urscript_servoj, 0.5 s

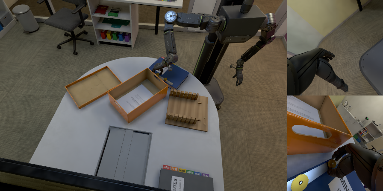R joints 82 111 -117 113 40 -73 123, 216 -610 816, 0 0 -100, -21 -98 0, 32, tips 12 17 104, 20 61 105, 5 61 105, -9 34 53, -18 33 48. L joints -26 42 -60 83 -69 -42 124, 106 244 502, 0 0 -100, -100 0 0, 81, tips 13 10 103, 18 -89 104, 3 -90 105, -11 -90 102, -24 -88 86. Torso joints 699. Base. Camera 1180 -835 1914, -57 7 -82, 10 100 1
servoj([1.4262, 1.9419, -2.0507, 1.9800, 0.7056, -1.2729, 2.1553]) # right
rq_move(154) # right
set_thumb([0.012, 0.017, 0.104]) # right
set_index([0.020, 0.061, 0.105]) # right
set_middle([0.005, 0.061, 0.105]) # right
set_ring([-0.009, 0.034, 0.053]) # right
set_little([-0.018, 0.033, 0.048]) # right
servoj([-0.4561, 0.7370, -1.0484, 1.4472, -1.1994, -0.7287, 2.1644]) # left
rq_move(0) # left
set_thumb([0.013, 0.010, 0.103]) # left
set_index([0.018, -0.089, 0.104]) # left
set_middle([0.003, -0.090, 0.105]) # left
set_ring([-0.011, -0.090, 0.102]) # left
set_little([-0.024, -0.088, 0.086]) # left
set_torso([0.699])
set_base([0.000, 0.000, 0.0000])

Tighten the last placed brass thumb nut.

servoj([1.3502, 2.0294, -2.0317, 2.0204, 0.5696, -1.0149, 1.9109]) # right
set_thumb([0.013, 0.017, 0.104]) # right
set_ring([-0.009, 0.034, 0.056]) # right
set_little([-0.018, 0.033, 0.050]) # right
set_base([0.000, 0.000, -0.0001])
